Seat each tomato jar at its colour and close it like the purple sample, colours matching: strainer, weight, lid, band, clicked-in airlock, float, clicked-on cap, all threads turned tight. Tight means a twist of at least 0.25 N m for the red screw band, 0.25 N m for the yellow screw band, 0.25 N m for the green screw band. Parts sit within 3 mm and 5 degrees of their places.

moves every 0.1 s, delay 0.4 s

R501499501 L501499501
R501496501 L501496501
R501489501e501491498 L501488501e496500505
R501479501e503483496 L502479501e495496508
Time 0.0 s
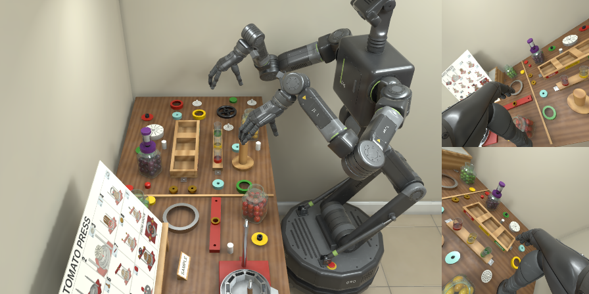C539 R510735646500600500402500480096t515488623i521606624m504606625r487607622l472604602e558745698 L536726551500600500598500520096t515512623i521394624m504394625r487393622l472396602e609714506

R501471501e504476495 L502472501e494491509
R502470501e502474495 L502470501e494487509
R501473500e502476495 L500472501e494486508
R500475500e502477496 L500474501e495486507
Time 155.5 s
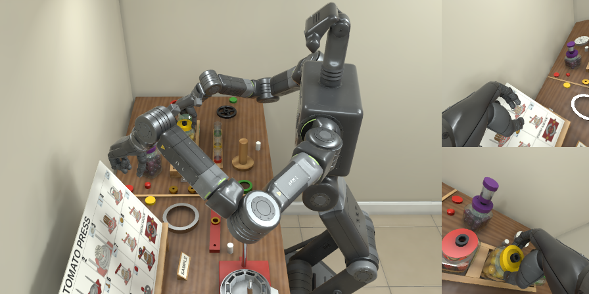C539 R469760612500600500406500534053t516513625i524580626m506581626r490541558l479541552e552743648 L446697475500600500588500452026t514474624i524433625m506433625r490460566l478461560e523684422

Ri498483497m499482495
hold
Rt502518497i499492499m500491498
R502498501500498500500t501500500i500501500m501500500
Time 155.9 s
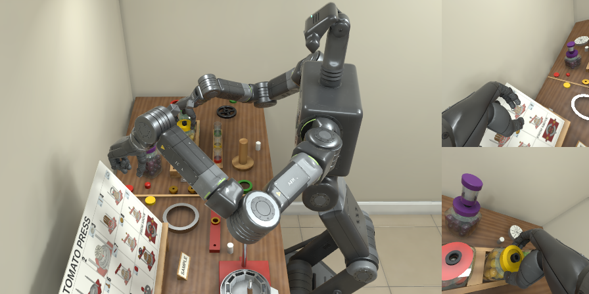C539 R469760612499600500412500547052t515513624i524580625m506580625r490542556l478542551e549745643 L446697475500600500588500452026t514474624i524433625m506433625r490460566l478461560e523684422

R502499501500486500500t500499500m501501500
R501499501500465499500t500499500i500501500m500501500
R501499501500448499500t500499500i500502500m500502500
R502499501500441500500t500498500i500503500m500502500
R502499501499440501500t499497500i500503500m500503500
R501499501499440501500i500501500m500502500r500499502l500499501
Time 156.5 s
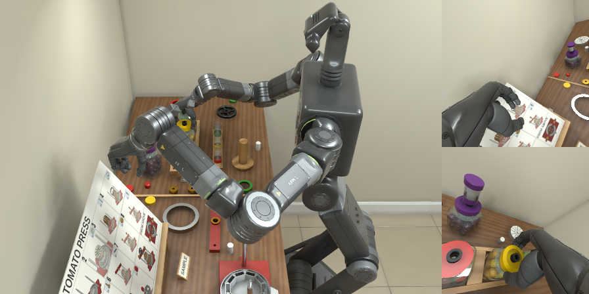C539 R469760612500600500409500542056t516511624i524582625m506582626r490543556l478542551e549745644 L446697475500600500588500452026t514474624i524433625m506433625r490460566l478461560e523684422

R500499502499440500500m500501500e488484505
R500499501499440500500t500501500m500499500r500499504l500499504
R501499500499439500500t500505500i500495500m500495500r500499509l501498508
R501499500499440500500r500499508
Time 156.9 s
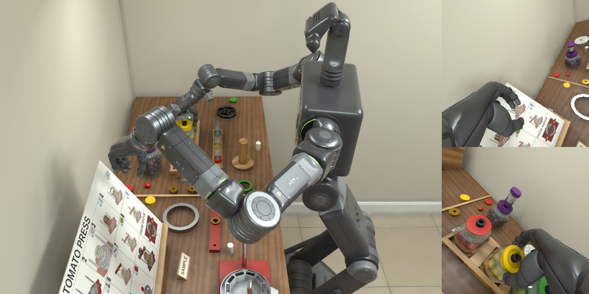C539 R469760612501600501402501480059t516510624i524584625m506584625r490543556l478542551e555738655 L446697475500600500588500452026t514474624i524433625m506433625r490460566l478461560e523684422

R501498500499451501500t500505500i500495500m500495500
R501498500499471501500t500501500i500499500m500499500
R502499501500501500500t500513499i499494500m500495499r500500499l500500499
R502499501501531500500t501526495i499488498m500489497r500500497l501500497
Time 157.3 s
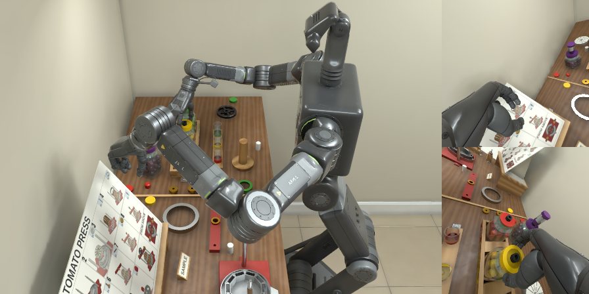C539 R469760612501600501454501411060t515509624i524583625m506584626r490541561l478540555e548732655 L446697475500600500588500452026t514474624i524433625m506433625r490460566l478461560e523684422

R502499501501552500500t502535492i498484497m500485496
R502499501500560501500r500500497l501501497
R501499500500561501500t504534492i498481497m500483496r500500497
R501499500500560501500l500500498e522513504
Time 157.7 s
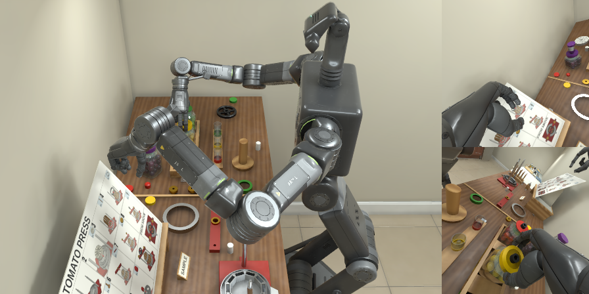C539 R468760612500600500495500400055t515511625i524581626m506581626r490540566l478539559e539728651 L446697475500600500588500452026t514474624i524433625m506433625r490460566l478461560e523684422

R501499500500560500500t505533492r500500497l500500498
R501499500500560500500t505526495i498485498m499486497l500501498
R501499500500562500500t505524495i498486498m499487497r500501497l500501498
R501499500500562501500r500501497l500501498
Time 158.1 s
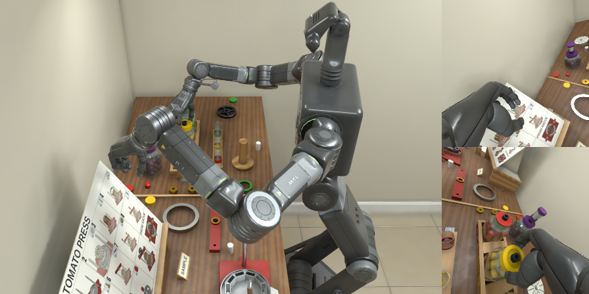C539 R469760612500600501429501429052t513514624i524581625m506580625r490540562l479540556e553733657 L446697475500600500588500452026t514474624i524433625m506433625r490460566l478461560e523684422

R501498500501552501500t503526495i499485498m500487497l500501498
R501498499501530501500t503530494i499483498m500485497r500501498
R501498500501511500500t503532493i499482497m500484496l500501499
Rt503530494i498483498m500485497r500502499
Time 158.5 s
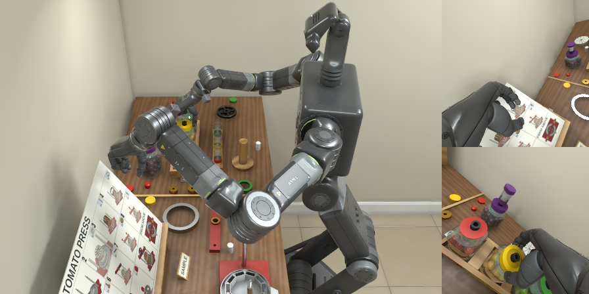C539 R469760612501600500400501502052t515513624i524581625m506580625r490541559l478540553e554740653 L446697475500600500588500452026t514474624i524433625m506433625r490460566l478461560e523684422

hold
R501498500t503528495i498485498m500486497
R501498500500499500500t501514498i500493499m500493498
R501498500500498500500t500500499i501500500m500500499r500499500
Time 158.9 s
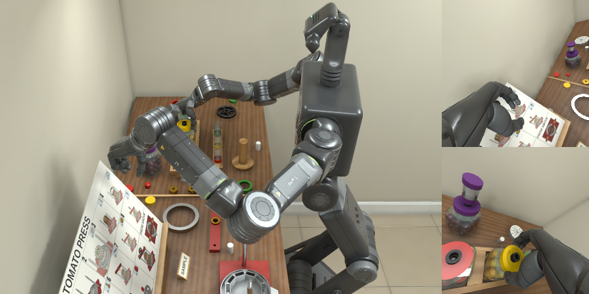C539 R469760612500600500412500547052t515513624i524580625m506580625r490542556l478542551e549744645 L446697475500600500588500452026t514474624i524433625m506433625r490460566l478461560e523684422

R501499500500484500500t500499500i500501500m500501500
R501499500500463500500t500499500i500501500m500501500
R502499501500447500500t500499500i500502500m500502500
R502499501499441500500t500498500i500503500m500503500
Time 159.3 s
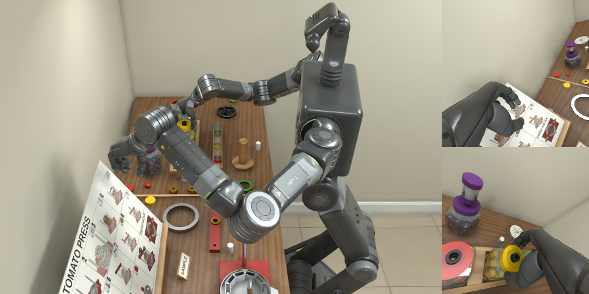C539 R469760612500600500412500547053t515513624i524581625m506580625r490543556l478542551e548744644 L446697475500600500588500452026t514474624i524433625m506433625r490460566l478461560e523684422

R501499502499440500500t500497500i500503500m500503500
R500498501499440500500
R501499501499440500500t500499500i500499500m501500500r500498503l500499501
R501499500499440500500t500502500i499500500r500498506l501498505e476489493
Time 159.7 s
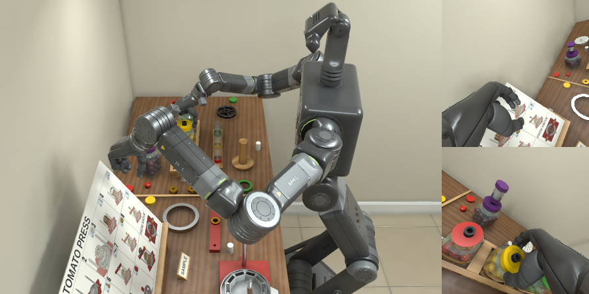C539 R469760612501600501400501498058t515510624i524583625m505583625r490542556l478542551e553740652 L446697475500600500588500452026t514474624i524433625m506433625r490460566l478461560e523684422

R501499500499440500500t500506500i500495500m501495500r500499510l501497509
R501498499499440500500i500495500m500494500
R501498500499453501500t500505500i500494500
R501498500499474501500t500502500i499500500m500499500
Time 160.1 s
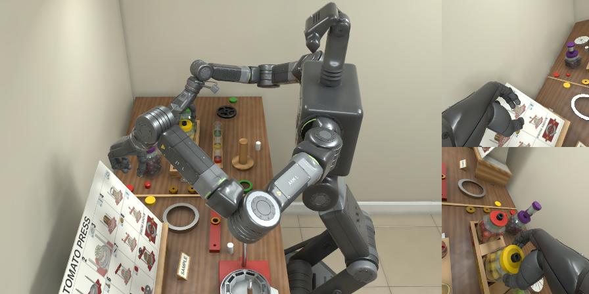C539 R469760612501600501432501427062t515508624i524585625m506585625r490541558l478541552e553733658 L446697475500600500588500452026t514474624i524433625m506433625r490460566l478461560e523684422

R501499501500504500500t500520497i499492499m500492498r500500498l500501498
R501499501501534500500t501537491i499484497m500484495r500500497l501500497
R502499501501553500500t503546485i498478495m499478493l501500497
R502499501500560501500i498479496r500500497l501500497
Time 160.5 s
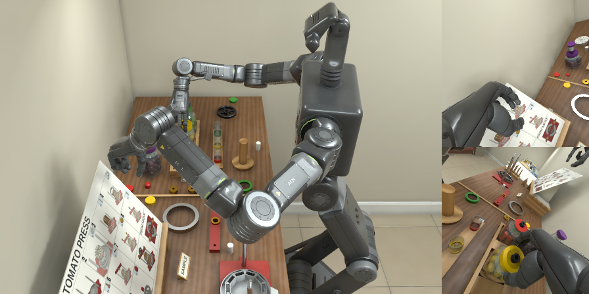C539 R469760612500600500495500400055t516511624i524581626m506581626r490541566l479539560e540728652 L446697475500600500588500452026t514474624i524433625m506433625r490460566l478461560e523684422

R501499501500560501500t505546485i498477496m499476493r500500497
R500499500500559501500l500500498
R500499500500559500500r500500497l500500498
R500499500499560500500t504544485m500477493l500501498
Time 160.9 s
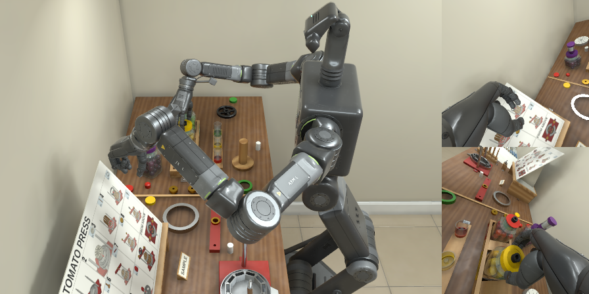C539 R469760612501600501452501412051t514514624i524580625m506581625r490540564l479539557e547730655 L446697475500600500588500452026t514474624i524433625m506433625r490460566l478461560e523684422

R501499501500561500500t504542487i497479496m500478494r499500497l500501498e488523475
R501499501500562501500t504540488i497480496m500479494l500501498
R501499501500550501500t504539489i497481497m499480495r500501498
R501498501501527500500l500501499
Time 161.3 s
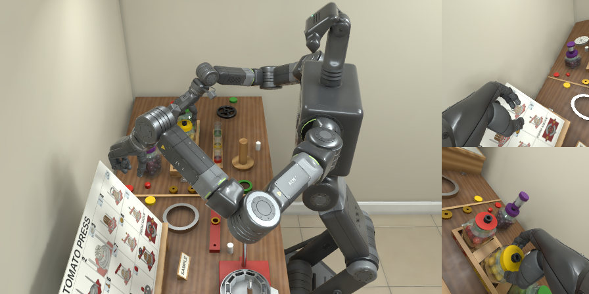C539 R469760612501600501407501463051t515514624i525580625m506581625r491540561l479539554e556734658 L446697475500600500588500452026t514474624i524433625m506433625r490460566l478461560e523684422

R501498501501509500500t504538490l500501499
Rr500501499
hold
Rt503529494i499486498m500485497
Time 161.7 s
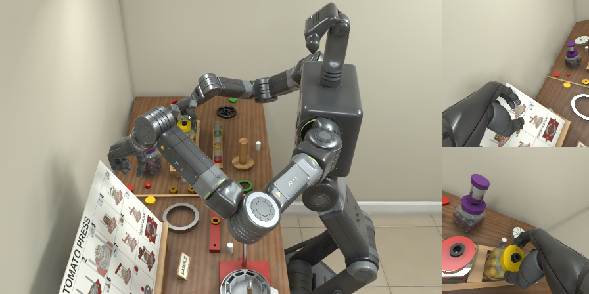C539 R469760612500600499410500543052t514514624i524580625m506581625r490541557l479541552e550743647 L446697475500600500588500452026t514474624i524433625m506433625r490460566l478461560e523684422

Rt501510499i500495500m500495499
Rt499500500i500501500m500501500r500499501
Rt499499500m500501500
Rt500499500i499502500m500502500
Rt500499500i500502500m500502500
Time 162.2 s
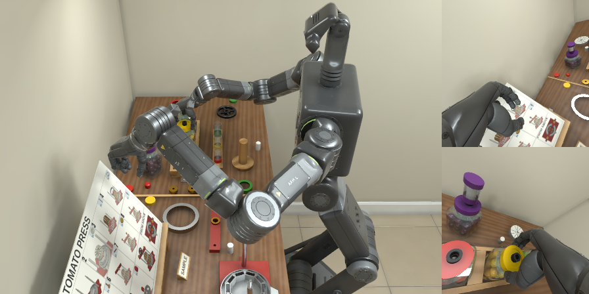C539 R469760612500600500411500546052t515513624i524580626m506581626r490542556l478541551e548743645 L446697475500600500588500452026t514474624i524433625m506433625r490460566l478461560e523684422

Rt500495500i500505500m500505500r500500501l500499501
Rt500494500i500505500r500500503
Rt500498500i500501500m500501500r500499503l500498505
R501500501500498500500t500502500i500498500m500497500r499501505
R501500501500494500500r500500505
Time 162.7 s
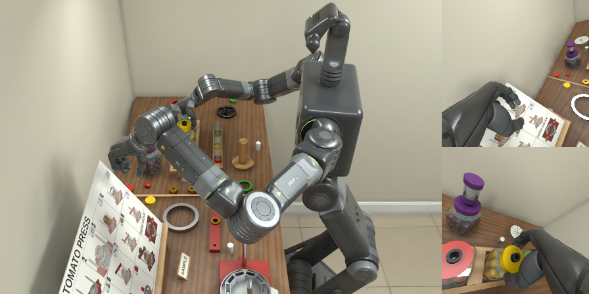C539 R469760612500600500411500546058t515510624i524583626m506584626r491541557l478541551e548743645 L446697475500600500588500452026t514474624i524433625m506433625r490460566l478461560e523684422

R501500501500477500500r500500504l501500502
R502499501500459499500r500499503l501500502
R502499502499448500500t500501500
R502499501499446500500t500502500i500498500m500497500l500500502
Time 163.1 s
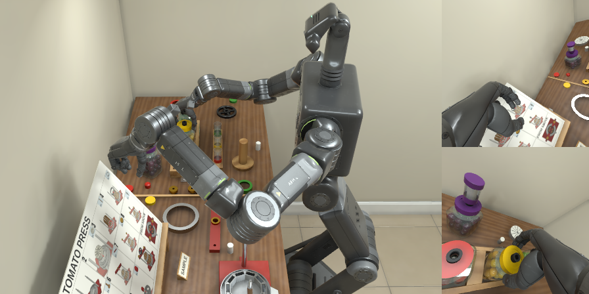C539 R469760612500600500411500546064t515507624i524586626m506586626r490540561l478539555e548743646 L446697475500600500588500452026t514474624i524433625m506433625r490460566l478461560e523684422

R501499501499446500500t500505500i500496500m500494500l500500502
R500498501499448501500t500507500i500494500m500498500
R500498500499464501500t500504500m500500499
R501498500t500509499i499497499m500495498
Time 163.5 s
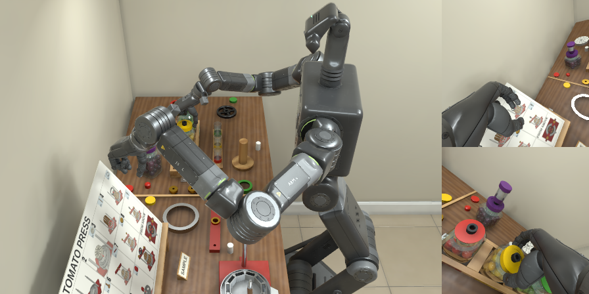C539 R469760612501600501400501493060t515509624i524584626m506584626r490540566l479539558e554739654 L446697475500600500588500452026t514474624i524433625m506433625r490460566l478461560e523684422

R502498500499508500500t501526495i499489498m500486496r500501498l500500498
R501499500499523500500t503542488i498481496m499479494r500500497l501500497
R501498500500521501500t504545486i498478496m499478494r500500497
R501498500500510501500t504546485i498476495m499476493r500500497l501501497
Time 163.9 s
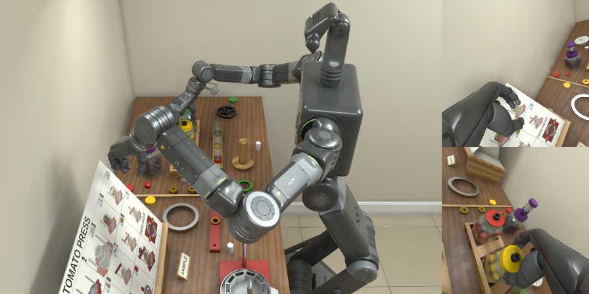C539 R469760612500600501419501441056t515511625i524581626m506582626r490540566l479539560e555733659 L446697475500600500588500452026t514474624i524433625m506433625r490460566l478461560e523684422

Rm500476493r500500497
Rr500500497l500500498
Rr500500497l500500498
R501498500500506500500t505545485i497477495l500500498
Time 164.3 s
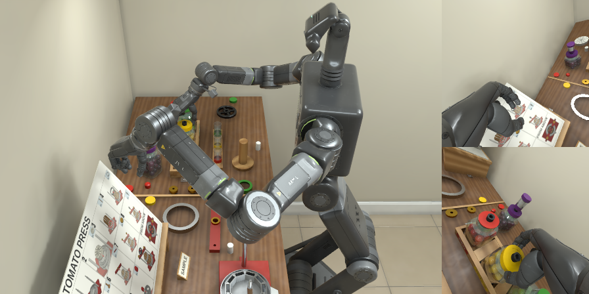C539 R469760612500600500409500458052t515514624i524581625m506581625r490540563l479539557e556734659 L446697475500600500588500452026t514474624i524433625m506433625r490460566l478461560e523684422

R501498500500517500500t505543486i497478496m499478494r500501497l500501498
R501498500500521501500t505542487i498479496l500501498
Rt505541488m500479495
Rt504540488i498480496r499501499l500501499
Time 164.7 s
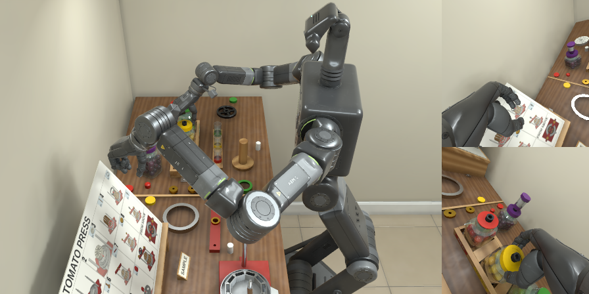C539 R469760612500600500409500459052t514514624i524580625m506580625r490540559l479540554e556734659 L446697475500600500588500452026t514474624i524433625m506433625r490460566l478461560e523684422

Rt504539488
R501498500500500500500
Rt504538489i498481497m499480494r500502499
hold
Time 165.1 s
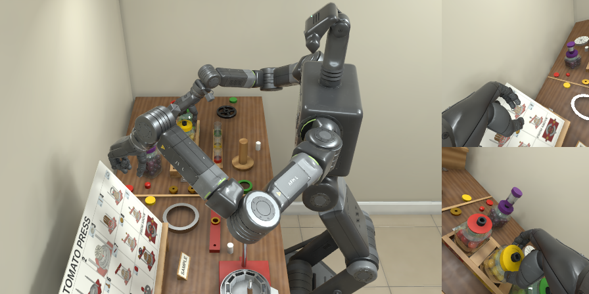C539 R469760612500600500402500478052t515514624i524580625m506580625r490541557l478541552e556736657 L446697475500600500588500452026t514474624i524433625m506433625r490460566l478461560e523684422

R501498500500502500500
R501498500500512500500
R501498500500521500500
R501498500500518501500
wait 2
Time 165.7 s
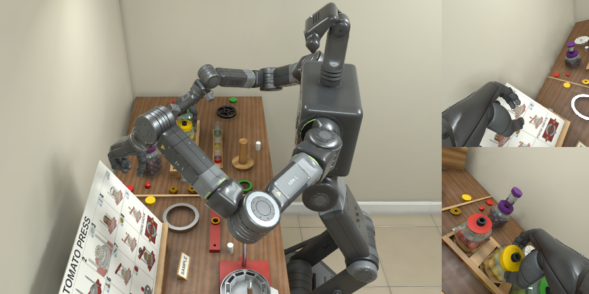C539 R469760612500600500402500478052t515514624i524581625m506580625r490543556l478542551e556736657 L446697475500600500588500452026t514474624i524433625m506433625r490460566l478461560e523684422

hold
R501498500499512500500
R501498500499522500500
R501498500500519500500
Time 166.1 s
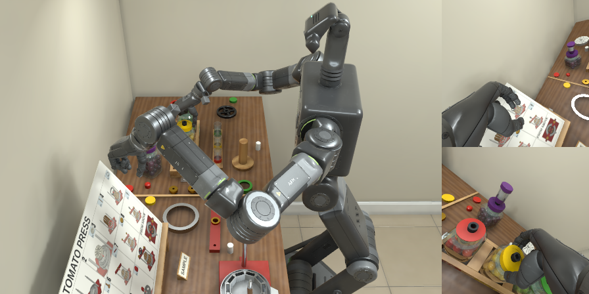C539 R469760612500600500400500499052t515514624i524581625m505580625r490543556l478542551e555738655 L446697475500600500588500452026t514474624i524433625m506433625r490460566l478461560e523684422

hold
hold
hold
R501498500500512500500
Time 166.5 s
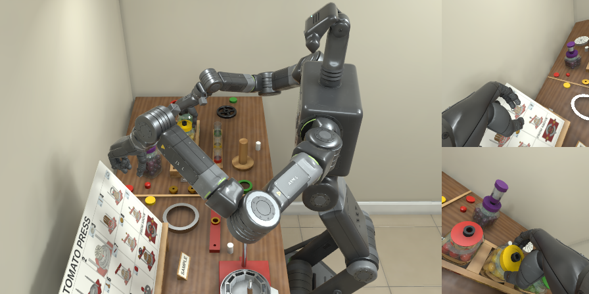C539 R469760612500600500401500512052t515514624i524581625m505580625r490543556l478542551e553739653 L446697475500600500588500452026t514474624i524433625m506433625r490460566l478461560e523684422

R501498500500522500500
R501498500500519501500
hold
hold
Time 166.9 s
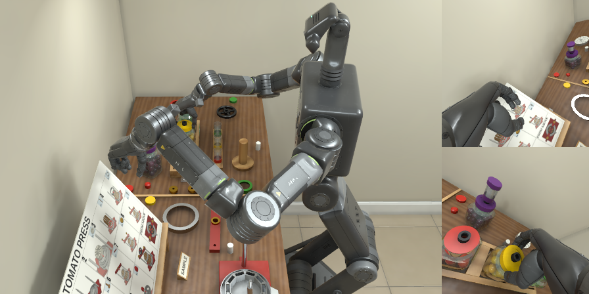C539 R469761612500600500402500520052t515514624i524581625m505580625r490543556l478542551e552740652 L446697475500600500588500452026t514474624i524433625m506433625r490460566l478461560e523684422

hold
hold
R501498501t508538490
hold
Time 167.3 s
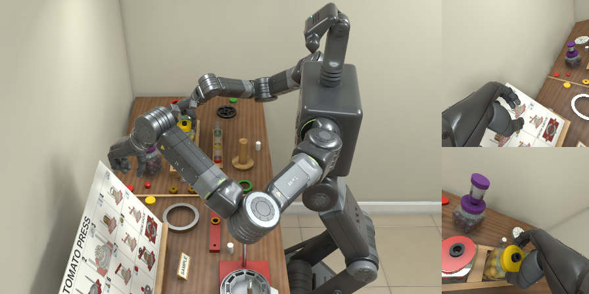C539 R469761612500600500408500539052t512514624i524580625m506580625r490543556l478542551e550742648 L446697475500600500588500452026t514474624i524433625m506433625r490460566l478461560e523684422

R501498502
R501498502500501500500
hold
hold
Rt506529494i498486498m500485496
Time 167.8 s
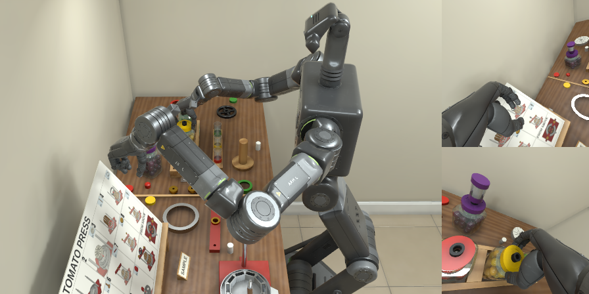C539 R469761612500600500408500539052t513513624i524580625m506580625r490543556l478542551e550742648 L446697475500600500588500452026t514474624i524433625m506433625r490460566l478461560e523684422

Rt502510499i499495500m500495499
Rt500499500i500501500m500501500
Ri500501500
Rt500499500i500502500m500502500
Rt500499500i500502500m500502500
Rt500495500i500505500m500505500r500499501l500499501
Rt501494500i500505500r500499502l500500503
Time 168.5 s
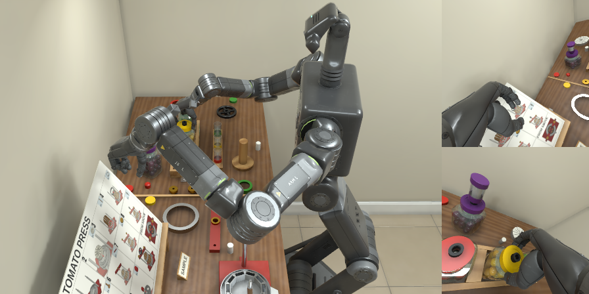C539 R469760612500600500408500539055t513511624i524581626m506581625r490543556l478542551e550742648 L446697475500600500588500452026t514474624i524433625m506433625r490460566l478461560e523684422

Rt501499500i499501500m500501500r500498506l500499503
R502500500500498500500t501502500i499498500m500498500r500499504l501498506
R502500500500494500500t501504500r500499506
R502499501500480500500r500499505l500500503
R501499501500466500500r500499503l500500502
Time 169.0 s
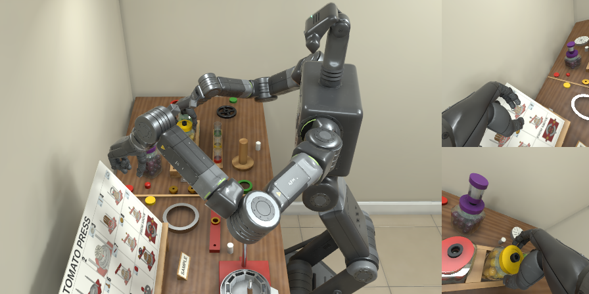C539 R469760612500600500408500540066t514505624i524587626m506586625r490542558l478541553e550742648 L446697475500600500588500452026t514474624i524433625m506433625r490460566l478461560e523684422

R501499502500457500500r500500502
R501499502499454500500t500502500i500498500m500497500
R501499501499454500500t500505500i500496500m500495500
R501498501499457500500t500507500i500493500m500495500
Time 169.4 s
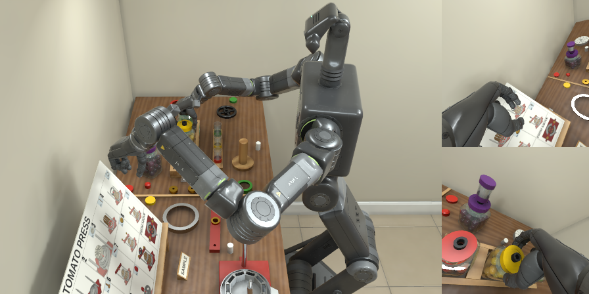C539 R469760612500600501403500524060t515509624i523584626m506584625r490540565l478540558e551741649 L446697475500600500588500452026t514474624i524433625m506433625r490460566l478461560e523684422

R501498500499470501500t500504500i500501500m500500499
Rt500516498i500494499m500492498r500500499l501500499
R502499500500508501500t502532493i499484498m500484496r500500497l501500497
R501499500500523500500t503544486i498476496m499477494
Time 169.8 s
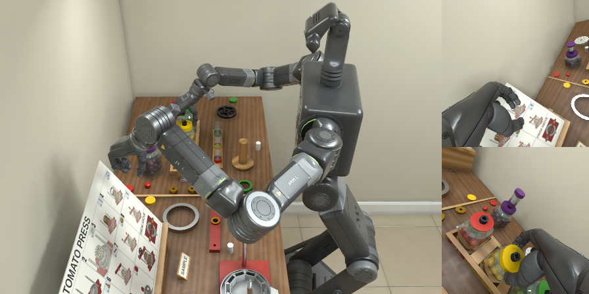C539 R469761613501600501404501472057t515511624i523583626m506582626r490540566l478539559e556735658 L446697475500600500588500452026t514474624i524433625m506433625r490460566l478461560e523684422

R501498500500521500500t504543486r500500497l501500497
R501498500500511500500t507545485i497475495m499475493r500500497 L501499500
Rt511545485i497476495l500501498
Rt513545484r500500497l500500498
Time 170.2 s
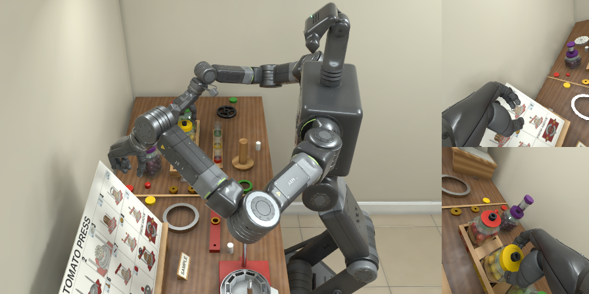C539 R469760613500600500411500455052t514514624i524582625m506581625r490540564l479539557e556733659 L446697475500600500588500452026t514474624i524433625m506433625r490460566l478461560e523684422

Rt513543486i497478496m499477493l500500498
R501499501500507500500t513538489i497481496m499479494r500501497l500501498
R501499501500519500500t513535491i497482497m499480495l500501498
R501499501500528500500t512533492i497484498m499482496r500501498
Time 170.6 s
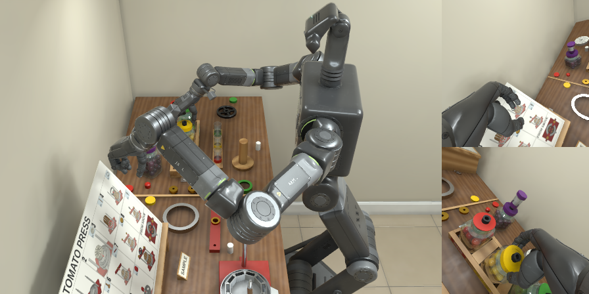C539 R469760612500600500405500467051t509515624i524580625m507581625r490540561l479540555e556734658 L446697475500600500588500452026t514474624i524433625m506433625r490460566l478461560e523684422

R501499501500532500500t514532493r500501498l500501499
R501499501500527500500t518526495i497488498m498484496
R502499499500516500500t519525495i497486498m499487497r499501499l500501499
Rt520524495i497487498m499489497r499502499
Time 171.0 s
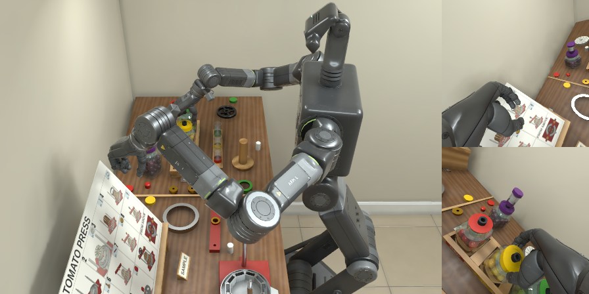C539 R469760612500600500402500481051t508514624i525580625m507581625r490541558l479541552e556735658 L446697475500600500588500452026t514474624i524433625m506433625r490460566l478461560e523684422

Rt519529493i497483497m499489497
Rt519534491i496480496m499487496r500501500
Rt515527494i497484497m500489497
Rt506509500i499495500m501497500
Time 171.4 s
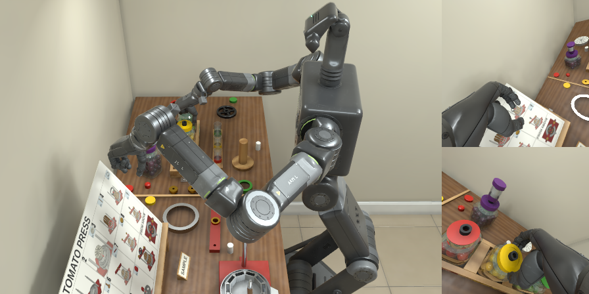C539 R469760614500600500400500509048t508516624i525581626m506577625r490542556l478542551e554738654 L446697476500600500588500452026t514474624i524433625m506433625r490460566l478461560e523684422

Rt500499500i500501500m501501500
Rt501498500i500502500m500502500
Rt502498500i500502500m500502500
Rt502498500i500502500m500502500
Rt502494500i500505500m501505500r500499501l500499501
Rt505493500i499504500m501506500r500499502
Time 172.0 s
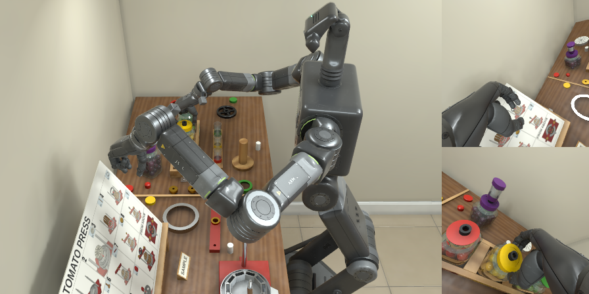C539 R469760614500600501400500509049t508515624i525582625m505577625r490543556l478542551e554738654 L446697475500600500588500452026t514474624i524433625m506433625r490460566l478461560e523684422

Rt505496501i499501500m501506500r500497504l500499504
Rt504500501i499498500m501502500r500498506l501497505
Rt503503500m500498500r500499508l501498507
R501499501500498500500t502506500
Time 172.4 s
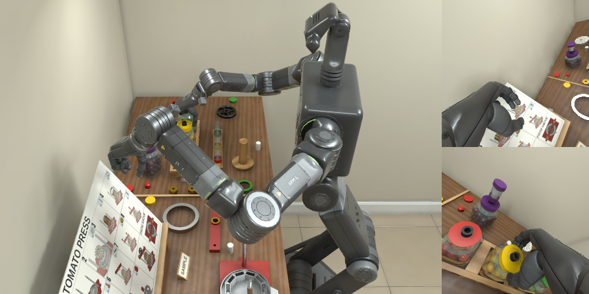C539 R469760613500600500400500510058t509511624i525585625m505582625r490543556l478542551e554739654 L446697475500600500588500452026t514474624i524433625m506433625r490460566l478461560e523684422

R501499500500494500500t502517499i499493500m500492499r500500501l501501501
R501499501500475500500t501500500i500498500m500499500r500500501l500501501
R501499501500456500500t500497500l500500501
R501499502499444500500t499496500
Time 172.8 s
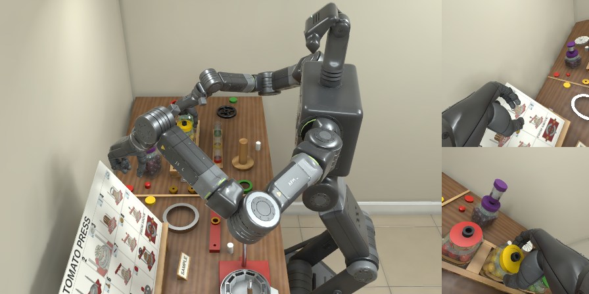C539 R469760612500600500400500510063t514508624i524586625m506586625r490540563l478539557e554739654 L446697475500600500588500452026t514474624i524433625m506433625r490460566l478461560e523684422

R501499501499442500500m500501500
R501498501499442500500
R501498500499441500500t500503500i500500499m500498500
R501498500499440501500t500505500i500500499m500495500
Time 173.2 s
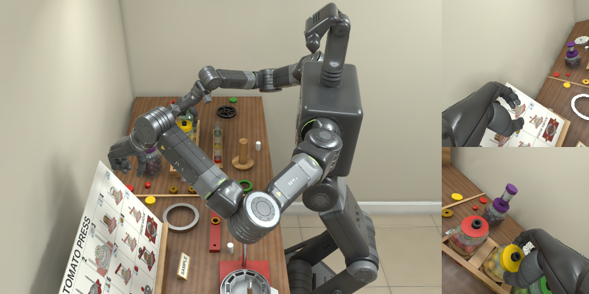C539 R469761612501600501402501480058t516511624i524584625m506584625r490540566l478539559e556736657 L446697475500600500588500452026t514474624i524433625m506433625r490460566l478461560e523684422

R501499500499442501500t500505500i500499500m500493500
R502499500499458501500t500505500i500500501m500501500
Rt500507500i500495501m500497500
R502499500501505500500t501527495i499485499m500487497r500500498l501501498
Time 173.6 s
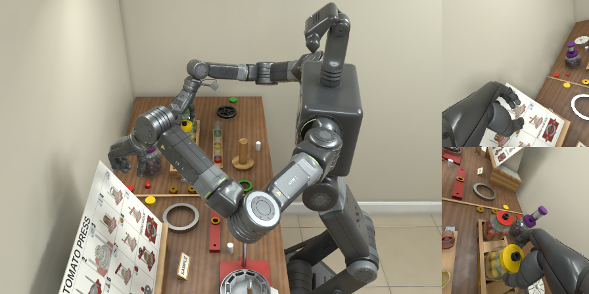C539 R469761613501600501444501417060t515510624i524585625m506584625r490540566l478539560e550729658 L446697475500600500588500452026t514474624i524433625m506433625r490460566l478461560e523684422

R502499500501522500500t503544486i498476496m500477493r500500497
R502499501500532500500t505550480i498474494m500474491r500500497l501500497
R501498501500533501500t507551479i497473494m500472491r500500497l500500497
R500498500500523501500t510551479r500500497
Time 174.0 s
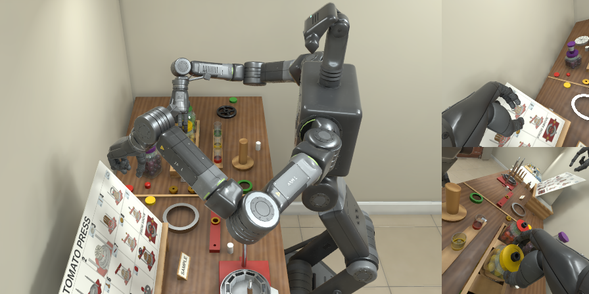C539 R469761612500600500497500400056t516513625i524584626m506583625r490540566l478539560e539726652 L446698475500600500588500452026t514474624i524433625m506433625r490460566l478461560e523684422

Rt514549480r500500497l500500498
Rt517545484i495479496m497475493r500500497l501501498
R499498501500501500500t519538489i495483497m497479495l501501498
Rt520530493i495487498m497483496r500501497l500501498
